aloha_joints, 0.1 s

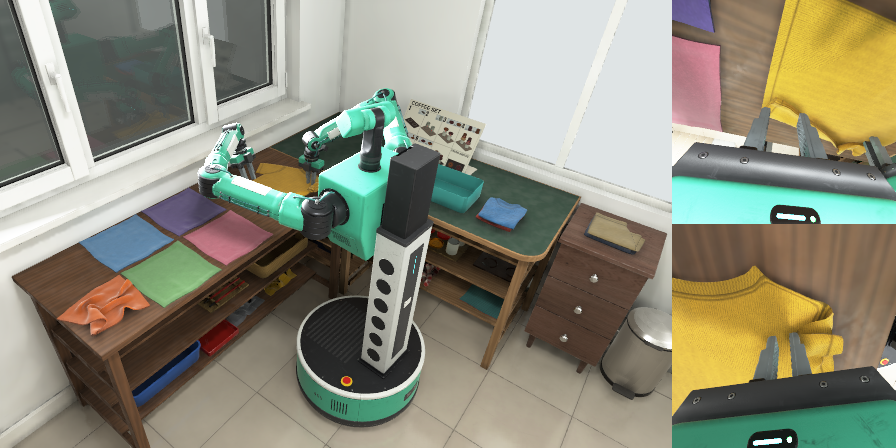R joints 111 45 -125 114 -84 66 -36, 523 -221 780, 1 1 -100, -99 -17 -1, 15. L joints 94 19 -91 72 112 -99 66, 623 59 873, -34 -6 -94, 18 -98 0, 35. Torso joints 480. Base. Camera -759 1210 1963, 49 -63 -60, -76 -64 5
[1.633, 0.326, -1.593, 1.265, 1.947, -1.735, 1.154, 0.32, 1.939, 0.778, -2.176, 1.998, -1.469, 1.150, -0.622, 0.14, 0.480, 0.000, 0.000, 0.000]

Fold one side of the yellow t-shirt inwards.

[1.633, 0.326, -1.593, 1.264, 1.947, -1.735, 1.154, 0.32, 1.949, 0.805, -2.182, 2.054, -1.490, 1.153, -0.591, 0.14, 0.480, 0.000, 0.000, 0.000]
